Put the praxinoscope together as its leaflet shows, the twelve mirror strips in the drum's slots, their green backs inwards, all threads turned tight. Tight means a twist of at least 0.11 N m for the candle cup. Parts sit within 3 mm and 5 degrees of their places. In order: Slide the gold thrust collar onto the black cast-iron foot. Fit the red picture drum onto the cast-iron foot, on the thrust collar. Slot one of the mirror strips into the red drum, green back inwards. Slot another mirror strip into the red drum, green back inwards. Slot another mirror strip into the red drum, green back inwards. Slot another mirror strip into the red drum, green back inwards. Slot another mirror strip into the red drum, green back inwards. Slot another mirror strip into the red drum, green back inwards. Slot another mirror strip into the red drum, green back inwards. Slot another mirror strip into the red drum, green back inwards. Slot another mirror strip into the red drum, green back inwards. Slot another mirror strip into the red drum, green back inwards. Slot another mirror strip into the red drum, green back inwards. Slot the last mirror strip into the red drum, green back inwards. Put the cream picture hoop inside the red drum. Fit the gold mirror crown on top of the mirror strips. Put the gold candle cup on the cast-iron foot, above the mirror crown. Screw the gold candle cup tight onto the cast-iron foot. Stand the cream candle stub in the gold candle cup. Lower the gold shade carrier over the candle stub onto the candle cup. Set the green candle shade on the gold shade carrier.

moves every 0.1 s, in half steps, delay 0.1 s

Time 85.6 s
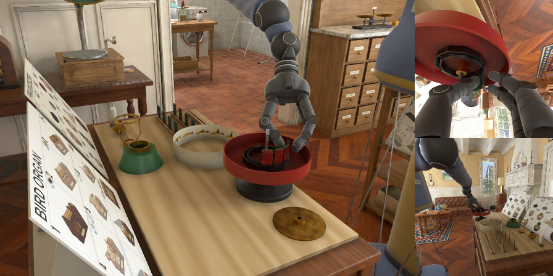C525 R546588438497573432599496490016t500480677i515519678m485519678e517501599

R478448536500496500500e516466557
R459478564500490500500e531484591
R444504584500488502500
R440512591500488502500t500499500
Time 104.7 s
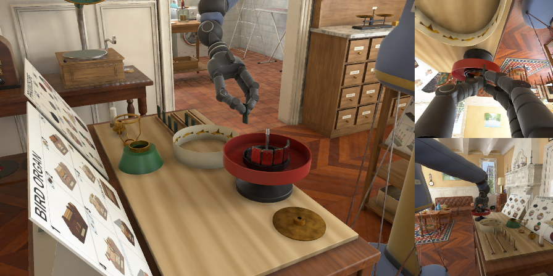C525 R525580471536563431589498545000t500490676i515510678m485510678e530501631

R565488412495500497500e471518446
R565488414495500497500
R555504428
R543524446496500499500
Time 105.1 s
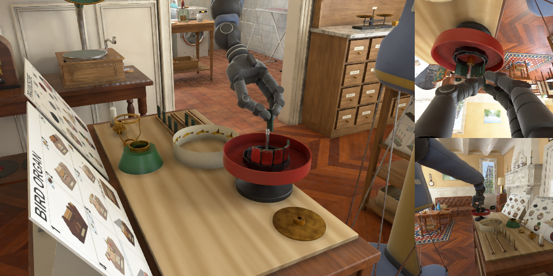C525 R539578452538560430589497545000t500490676i515510678m485510678e524504618

R523530470
R509532490
R502518498
hold
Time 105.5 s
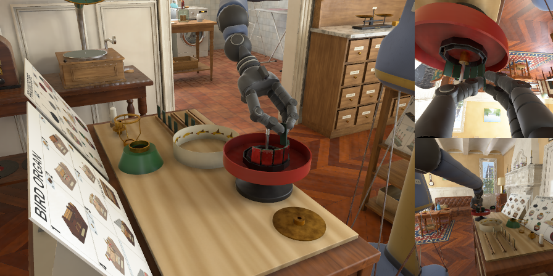C525 R543585447538559429589498546000t500490676i515510678m485510678e523509615

hold
hold
hold
R502498500
Ri500474487
